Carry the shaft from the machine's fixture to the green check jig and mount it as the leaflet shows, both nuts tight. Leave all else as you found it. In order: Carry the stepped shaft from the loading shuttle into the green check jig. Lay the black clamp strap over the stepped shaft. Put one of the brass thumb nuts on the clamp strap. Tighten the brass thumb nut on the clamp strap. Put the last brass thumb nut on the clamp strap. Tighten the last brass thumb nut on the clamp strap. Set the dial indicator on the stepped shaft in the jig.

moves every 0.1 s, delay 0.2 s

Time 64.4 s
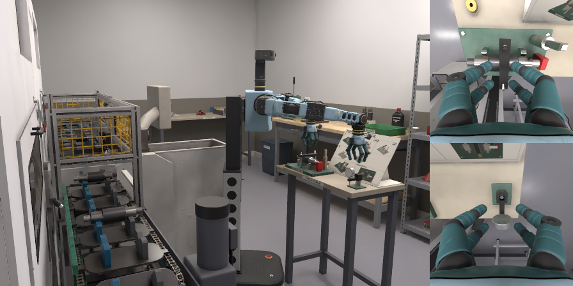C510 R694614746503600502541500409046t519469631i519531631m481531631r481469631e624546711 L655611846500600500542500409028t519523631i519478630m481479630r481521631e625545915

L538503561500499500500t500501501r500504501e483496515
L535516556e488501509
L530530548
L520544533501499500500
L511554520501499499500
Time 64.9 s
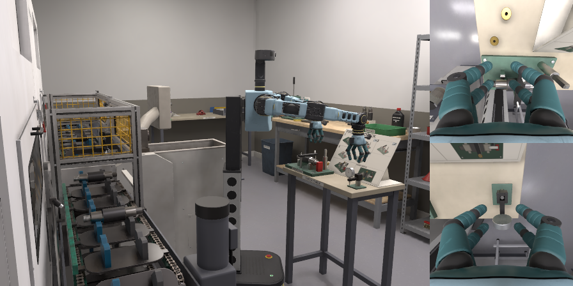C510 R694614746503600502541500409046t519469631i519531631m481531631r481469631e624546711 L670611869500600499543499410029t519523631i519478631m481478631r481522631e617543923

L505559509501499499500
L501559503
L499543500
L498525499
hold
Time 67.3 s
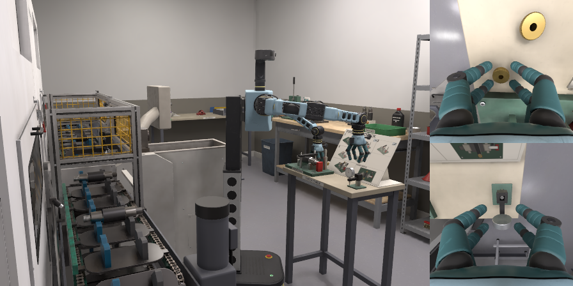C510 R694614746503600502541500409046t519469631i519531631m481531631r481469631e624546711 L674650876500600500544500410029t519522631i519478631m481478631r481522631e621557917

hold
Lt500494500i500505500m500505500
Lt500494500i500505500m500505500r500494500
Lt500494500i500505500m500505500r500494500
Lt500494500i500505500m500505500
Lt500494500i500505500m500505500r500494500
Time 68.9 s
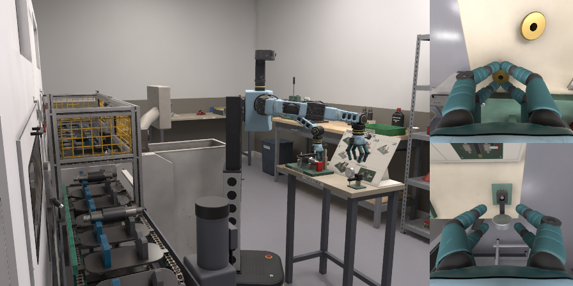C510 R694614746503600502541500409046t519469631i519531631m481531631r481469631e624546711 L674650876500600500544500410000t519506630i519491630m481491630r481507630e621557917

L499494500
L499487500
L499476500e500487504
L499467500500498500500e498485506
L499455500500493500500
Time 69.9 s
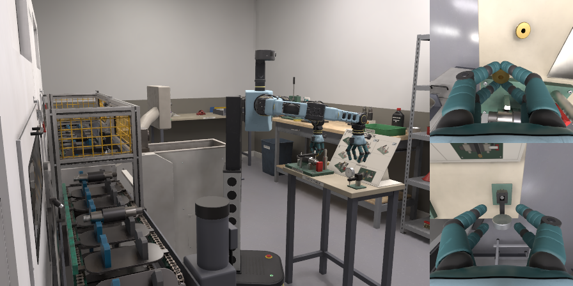C510 R694614746503600502541500409046t519469631i519531631m481531631r481469631e624546711 L674629876501600500557499418000t519506630i519491630m481491630r481507630e617548922

L477459475500474501500
L471466468500474501500
L465473461500474501500
L461478457500475501500e510492493
L458481454500475501500
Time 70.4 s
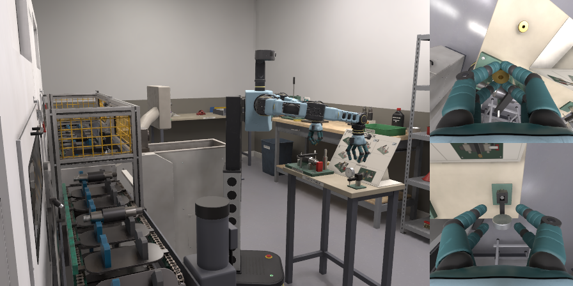C510 R694614746503600502541500409046t519469631i519531631m481531631r481469631e624546711 L667612868501600500582499442000t519506630i519491630m481491630r481507630e616544924

L457483453500475501500
L456483452500474501500
L456484452500474501500
L456483452500474501500
L458484454499473500500
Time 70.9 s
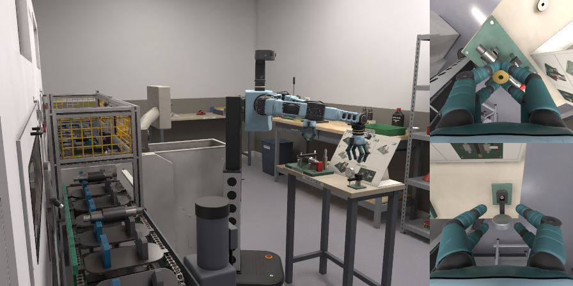C510 R694614746503600502541500409046t519469631i519531631m481531631r481469631e624546711 L651604850501600501596500473000t519506630i519491630m481491630r481507630e622542919

L469488466499464500500
L481494480499453500500e512497486
L491497492499445501500e505498494
L496499498499441501500e502499497
L498499500499440500500e500499500
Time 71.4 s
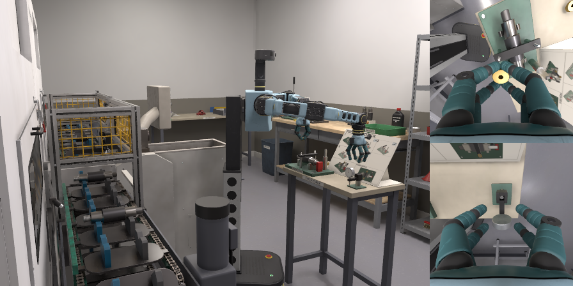C510 R694614745503600502541500409046t519469631i519531631m481531631r481469631e624546711 L639600836501600501598499521000t519506630i519491630m481491630r481507630e629540911

L499500500500439500500
L499500500500439500500
L499500500500442500500
L499506500500458500500
L499512500500476500500
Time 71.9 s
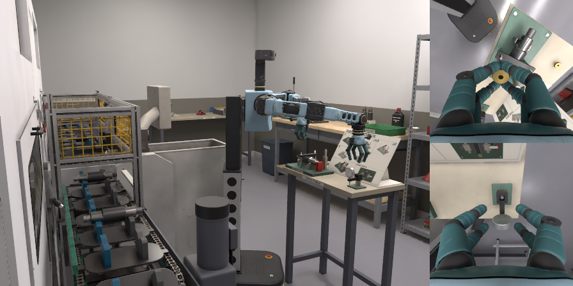C510 R694614746503600502541500409046t519469631i519531631m481531631r481469631e624546711 L638600836500600500550500586000t519506630i519491630m481491630r481507630e629541911

L499512500
hold
hold
hold
hold
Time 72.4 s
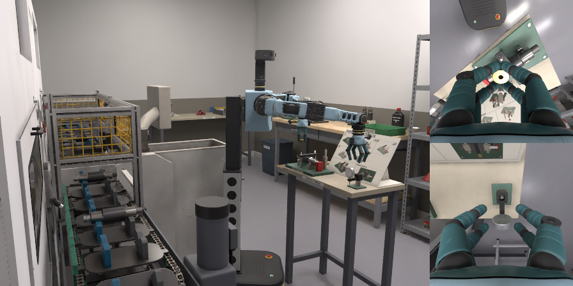C510 R694614746503600502541500409046t519469631i519531631m481531631r481469631e624546711 L639603836500600500524500597000t519506630i519491630m481491630r481507630e629542911

hold
hold
L498499501
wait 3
L499513501500497500500
L499526501500496500500
L499534501500496500500e501512499
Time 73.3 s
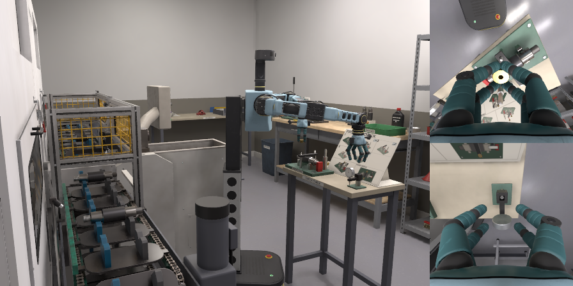C510 R694614746503600502541500409046t519469631i519531631m481531631r481469631e624546711 L638603836500600500524500597000t519506630i519491630m481491630r481507630e629542911

L499532501
L499526501
L498520501
L498514500
L499510500
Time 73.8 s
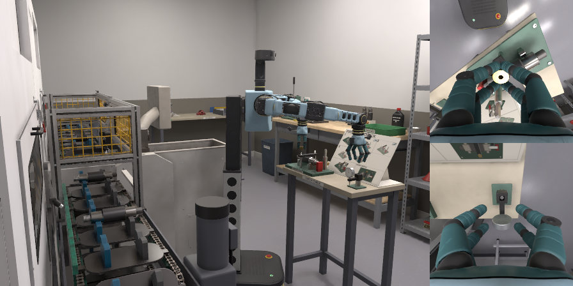C510 R694614746503600502541500409046t519469631i519531631m481531631r481469631e624546711 L638616836500600501520500598000t519506630i519491630m481491630r481507630e629547910

L499508500
L499507500
L499505500
hold
hold
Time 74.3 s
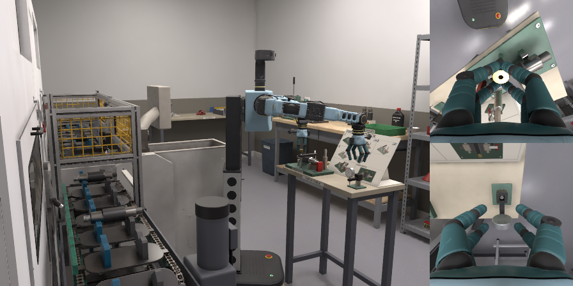C510 R694614746503600502541500409046t519469631i519531631m481531631r481469631e624546711 L638619836500600501520500598000t519506630i519491630m481491630r481507630e629549910

hold
L498502500
L498505500
L498508500
L498508499500503500500
L498506500500523500500
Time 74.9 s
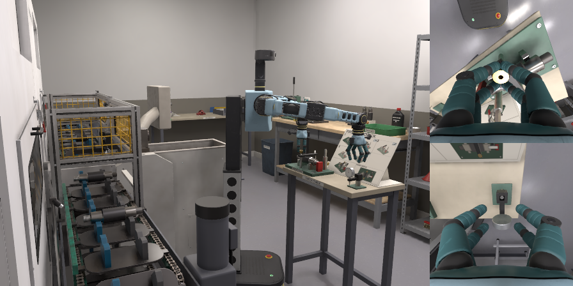C510 R694614746503600502541500409046t519469631i519531631m481531631r481469631e624546711 L638621836500600500520500598000t519506630i519491630m481491630r481507630e629550910

L498503500500545500500e502495499
L498501500499563500500
L498501500500572500500
L498501500500575500500
L497501500500576500500e504490495
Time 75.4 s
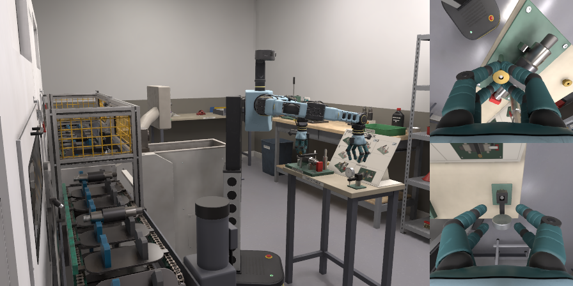C510 R694614746503600502541500409046t519469631i519531631m481531631r481469631e624546711 L638622836500600500569500572000t519506630i519491630m481492630r481508630e630548910

L497501500500577500500
L498501500500577500500
L498500500500577500500
L498501500500577500500
L498501500500577500500e503492496
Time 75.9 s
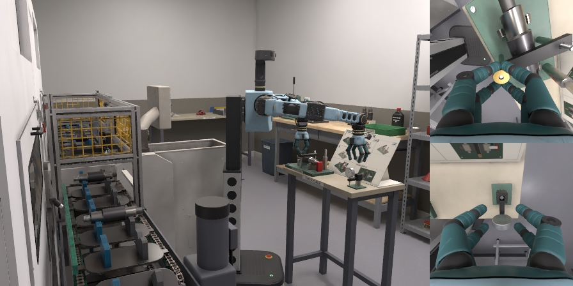C510 R694614746503600502541500409046t519469631i519531631m481531631r481469631e624547711 L638623836500600500597500477000t519506630i519491630m481492630r481508630e631545909

L498501500500577500500
L498500500500576500500
L498500500500576500500
L498500501500576500500e502492496
L498500501500577500500
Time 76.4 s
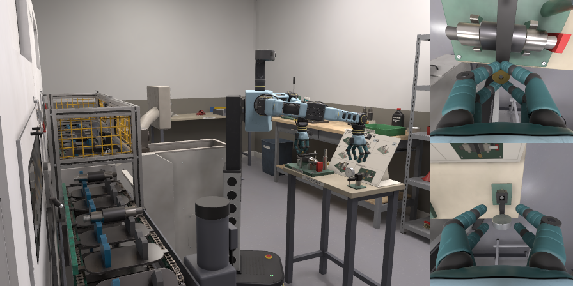C510 R694614746503600502541500409046t519469631i519531631m481531631r481469631e624546711 L638623836500600500529500404000t519505630i519491630m481492630r481508630e631542908

L498500501500576500500
L498500501500576500500e502493496
L498500501500576500500
L498500500500576500500
L498500500500576500500e502493497
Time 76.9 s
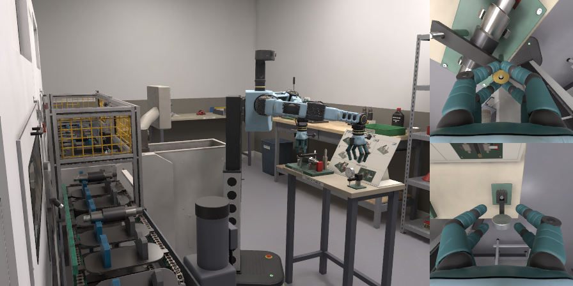C510 R694614746503600502541500409046t519469631i519531631m481531631r481469631e624546711 L638623836500600500431500427000t519505630i519491630m481492630r481508630e632539906

L498500500500576500500
L498500500500576500500e502491497
L499500500500576500500
L499500500500576500500
L498500500500576500500t499494497i500510496m500510495
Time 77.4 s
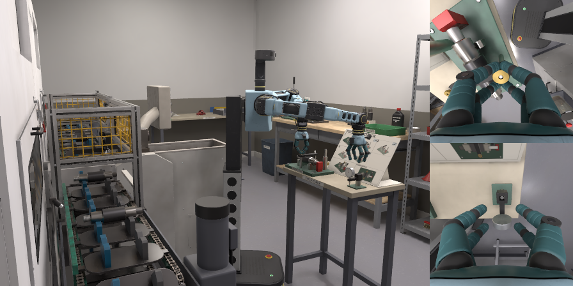C510 R694614746503600502541500409046t519469631i519531631m481531631r481469631e624546711 L638623836500600500403500523000t519505630i519491630m481492630r481508630e633536905

L498500500500576500500t499498498i500506497m500506497r500494497e502491494
L498500500500569500500t499506500i500498500m500498499r500502499
L498500500500530500500t499511501i500493501m500492501r500508501
L498500500500485500500t499511501i500492501m500491501r500509501
L498500500500449500500t500509501i500492501m500491501r500509501
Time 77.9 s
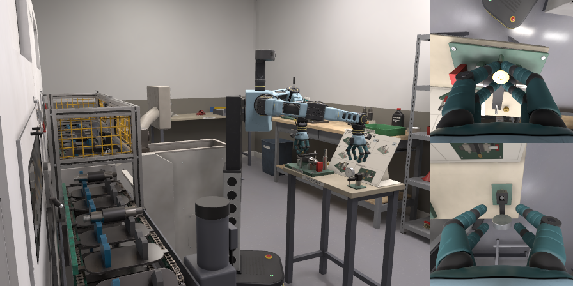C510 R694614746503600502541500409046t519469631i519531631m481531631r481469631e624546711 L638623836500600500460500592005t519510630i519489630m481490630r481510630e633533904

L499500500500432500500t500503501i500496501m500493501
L500500500500426500500i500499500m500498500r500502500
L500500500500425500500t500499500m500501500r500499500e500505501
L499500500500424500500i500501500
L499499500500424500500r500499500
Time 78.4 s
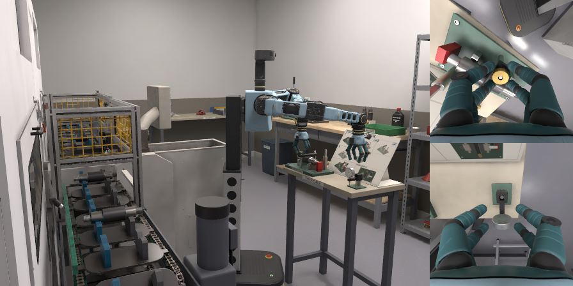C510 R694614746503600502541500409046t519469631i519531631m481531631r481469631e624546711 L638623836500600500409500543019t519518632i519482631m481481631r481518631e633536905

L498499500500424500500
L499499500500424499500
L499500501500424499500e499506502
L499500501500424499500
L499500500500424499500
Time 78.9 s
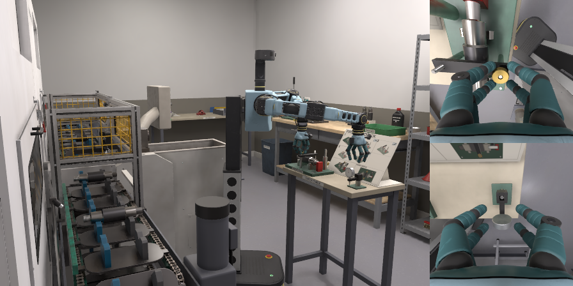C510 R694614746503600502541500409046t519469631i519531631m481531631r481469631e624546711 L638623836500600500418500443017t519517631i519483631m481483631r481517631e632538906

L499500500500424500500
L499500500500424500500e499508502
L499500500500424500500
L499500501500424500500
L499499501500424499500e498507503
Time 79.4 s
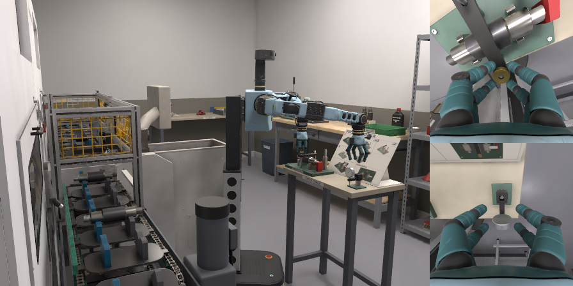C510 R694614746503600502541500409046t519469631i519531631m481531631r481469631e624546711 L638623836500600500518500402017t519517631i519483631m481483631r481517631e632542907

L499500501500424499500
L499499500500424499500
L498500500500424500500e499507501
L498500500500424500500
L499500500500424500500
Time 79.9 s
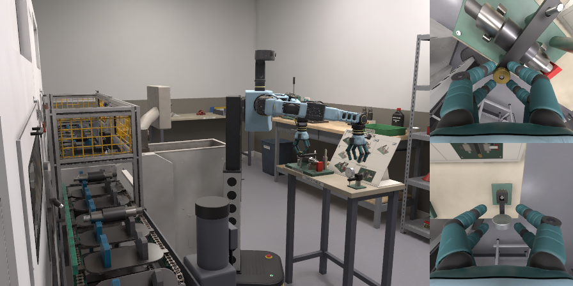C510 R694614746503600502541500409046t519469631i519531631m481531631r481469631e624546711 L638623836500600500590500457017t519517631i519483631m481483631r481517631e631545908

L499500500500424500500
L499500500500424500500e499506501
L499500500500424500500t500495500i500505500m500505500r500495500
L499499500500424500500
L499499500500428500500t500495500i500505500m500505500r500495500
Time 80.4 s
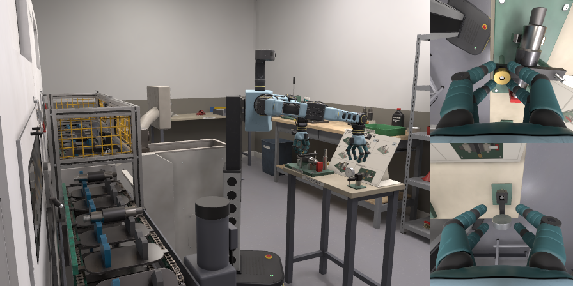C510 R694614746503600502541500409046t519469631i519531631m481531631r481469631e624546711 L638623836500600500582500557017t519517631i519483631m481483631r481517631e630548909

L499500501500448500500t500495500i500505500m500505500r500495500
L499500501500470500500t500495500i500505500m500505500r500495500
Lt500499500i500505500m500501500r500501500
Lt500498498i500503498m500504498r500497498
L498500500t500495497i500508496m500509496r500492496
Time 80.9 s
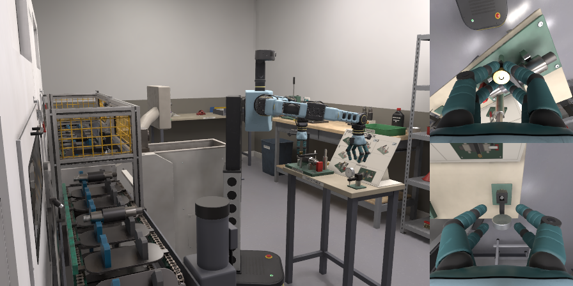C510 R694614746503600502541500409046t519469631i519531631m481531631r481469631e624546711 L638623836500600500520500598003t519510632i519490632m481488632r481510631e629551910

Lt500491496i500512494m500514494r500487494
hold
L498499500500513499500
L498499500500535500500e502493500
L498499500500556500500
L498499500500569500500m500510495
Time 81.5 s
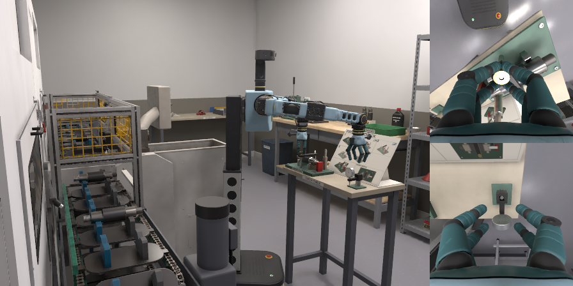C510 R694614746503600502541500409046t519469631i519531631m481531631r481469631e624546711 L638623836500600500525500597000t519507630i519492630m481492630r481509630e629550909

L498499500500574500500
L498499501500576500500e502491499
L498499500500576500500
L498499500500576500500
L498499500500576500500e503491497
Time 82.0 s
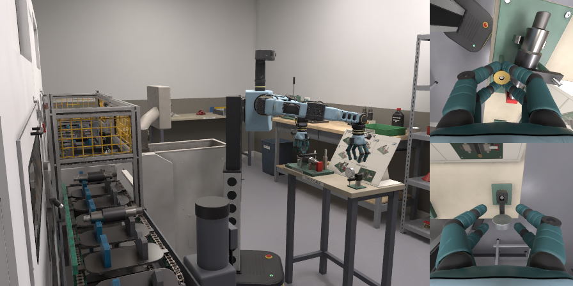C510 R694614746503600502541500409046t519469631i519531631m481531631r481469631e624546711 L638623836500600500593500537000t519507630i519492630m481492630r481510630e630547909

L499498500500576500500
L499498500500576500500
L498498500500576500500e503490496
L498499500500576500500
L498499500500576500500
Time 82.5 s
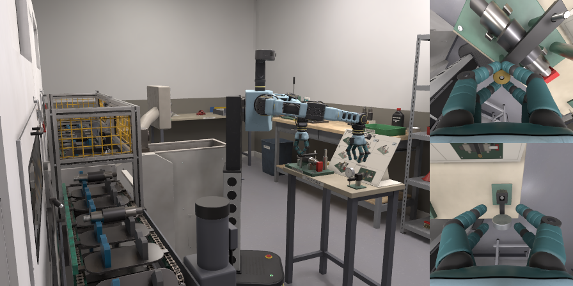C510 R694614746503600502541500409046t519469631i519531631m481531631r481469631e624546711 L638623836500600500585500447000t519507630i519492630m481492630r481510630e631545908

L498498500500576500500
L498498500500576500500e502490497
L498498500500576500500
L498498500500576500500
L498498500500576500500
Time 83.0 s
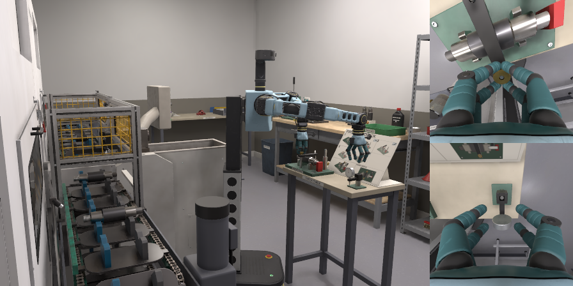C510 R694614746503600502541500409046t519469631i519531631m481531631r481469631e624546711 L638623836500600500487500401000t519507630i519492630m481493630r481509630e632540907

L498498500500576500500
L498498500500576500500e502491496
L498498500500576500500
L498498500500576500500
L498498500500576500500
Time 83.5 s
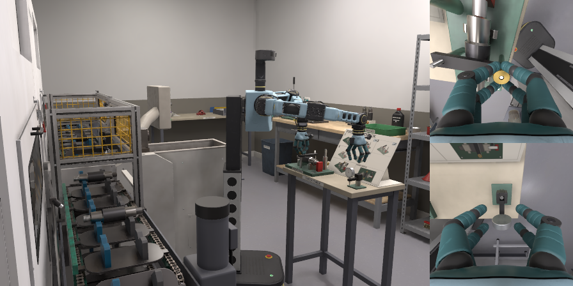C510 R694614746503600502541500409046t519469631i519531631m481531631r481469631e624546711 L638623836500600500408500462000t519506630i519492630m481492630r481509630e633538906

L498498500500576500500
L498498500500576500500e501492497
L498498500501576500500t499497498i500509495m500508496r500490496
L498498500501576500500t499502500i500502498m500501499r500497498
Lt499508501i500494500m500494501r500505500
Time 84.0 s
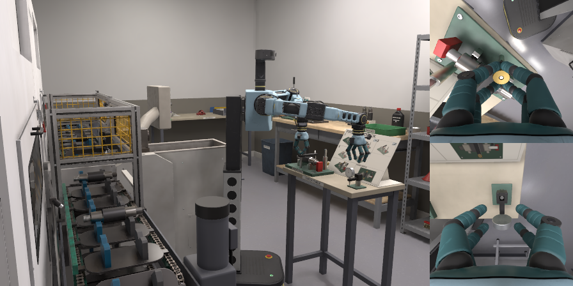C510 R694614746503600502541500409046t519469631i519531631m481531631r481469631e624546711 L638623836500600500420501561000t519506630i519492630m481492630r481509630e633535905

L498498500500507500500t499510502i500492501m500492501r500507501
L498498500500465500500t500510501i500492501m500492501r500508501e500501501
L498499500500438500500t500506501m500493501
L499500500500428500500t500501500i500498500m500495500r500502500
L500500501500425500500m500499500
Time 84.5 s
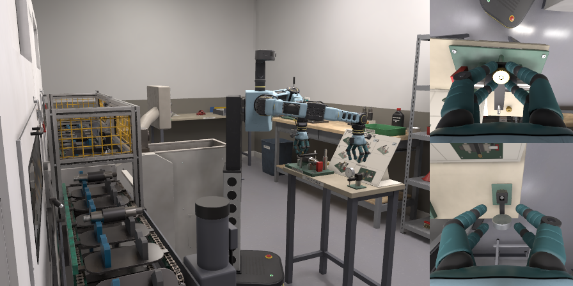C510 R694614746503600502541500409046t519469631i519531631m481531631r481469631e624546711 L638623836500600500441500581016t518517631i519484631m481484631r481516631e633534904

L500500501500424500500m500501500e499506503
L499500501500424500500
L498500500500424500500
L498500500500424499500
L499499500500424499500e499506502
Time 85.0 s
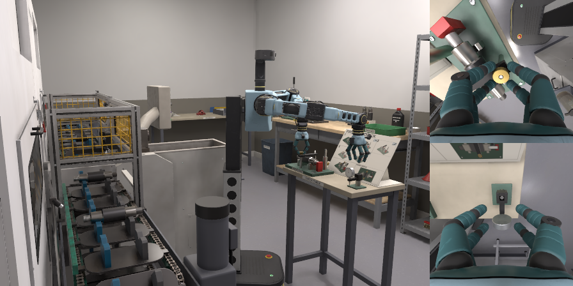C510 R694614746503600502541500409046t519469631i519531631m481531631r481469631e624546711 L638623836500600500400500492017t518517631i519483631m481483631r481517631e633537906

L499500501500424499500
L499499500500424499500
L499499500500424500500
L499500500500424500500e499507502
L499500500500424500500
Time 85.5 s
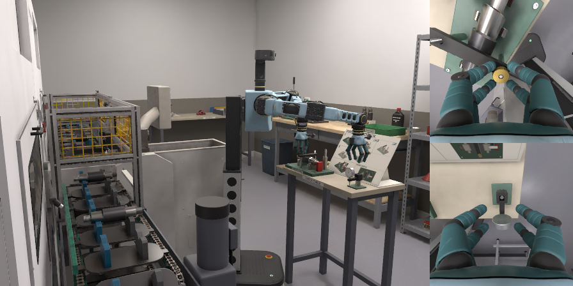C510 R694614746503600502541500409046t519469631i519531631m481531631r481469631e624546711 L638623836500600500448500415017t518517631i519483631m481483631r481517631e632540907

L499500500500424499500
L499500500500424499500
L499499500500424499500e499507501
L499500501500424500500
L499499500500424500500
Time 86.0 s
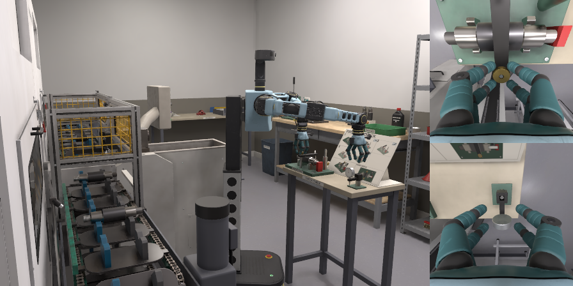C510 R694614746503600502541500409046t519469631i519531631m481531631r481469631e624546711 L638623836500600500548500412017t518517631i519483631m481483631r481517631e631543908

L499500500500425500500
L498500500500425500500e499506501
L499500500500424500500
L499500501500424500500
L499500500500424500500
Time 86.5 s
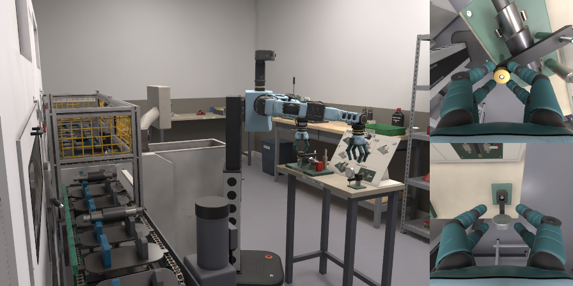C510 R694614746503600502541500409046t519469631i519531631m481531631r481469631e624546711 L638623836500600500600500507017t518517631i519483631m481483631r481517631e631546909

L499499500500424500500t500495500i500504500m500505500r500496500e498509501
L499499500500424500500
L499500501500436500500t500495500i500504500m500505500r500496500
L499500501500459499500t500495500i500504500m500505500r500496500
Lt500495500i500504500m500505500r500501500
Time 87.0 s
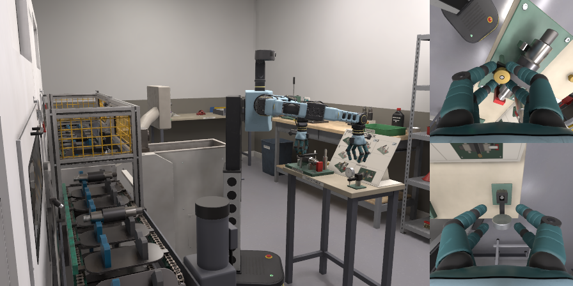C510 R694614746503600502541500409046t519469631i519531631m481531631r481469631e624546711 L638623836500600500544500590011t518513631i519486631m481487631r481514631e630550909

L498499500500493500500t500500499i500504500m500501500r500501500
Lt500501499i500505500
Lt500502500i500505500
L499500501i500505500
Lt500499500i500502499m500505498r500497499
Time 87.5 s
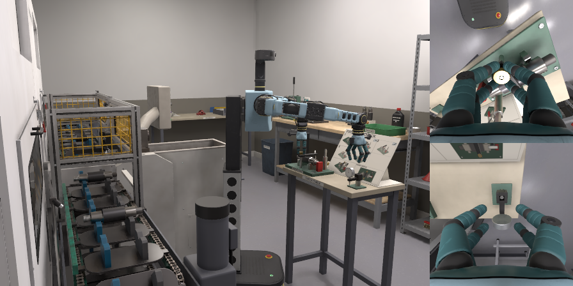C510 R694614746503600502541500409046t519469631i519531631m481531631r481469631e624546711 L638623836500600500519500598004t518511631i519490631m481488632r481514631e629551910

Lt500496498i500506496m500510496r500492497
L499500501500513500500t500494497i500508495m500512495r500490496
L499500501500535500500i500509496e502493499
L499499501500556500500t500495498i500508496m500512495r500490496
L499499501500568500500t500497499i500507497m500510496r500492497
L499499501500573500500i500508496m500511495r500490496
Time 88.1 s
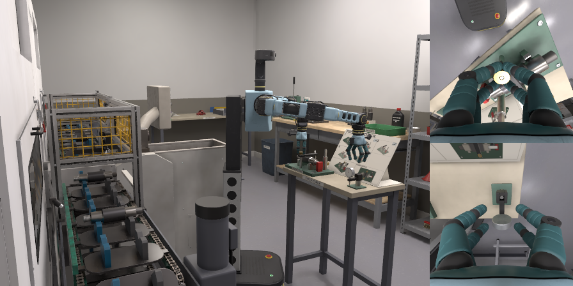C510 R694614746503600502541500409046t519469631i519531631m481531631r481469631e624546711 L638623836500600500538500592000t519508629i519494630m481490631r481512630e630549909

L499499501500575500500t500496499i500509496m500512495r500489496e503491497
L499499500500576500500t500495498i500510495m500512494
L499499500500576500500
L499499500500576500500r500490496e503491497
L499499500500576500500t499496498
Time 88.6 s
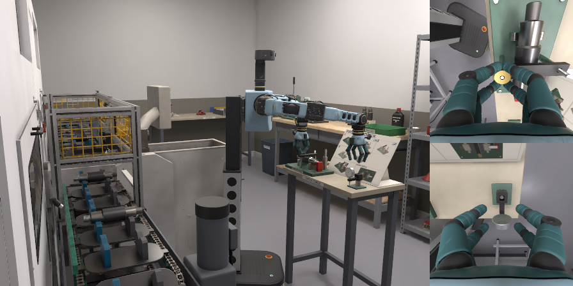C510 R694614746503600502541500409046t519469631i519531631m481531631r481469631e624546711 L638623836500600500596500528000t519508630i519494630m481492630r481511630e630547909

L499499500500576500500
L499498499499576500500e502490498
L499498499499576500500
L499498499500576500500
L499498499500576500500
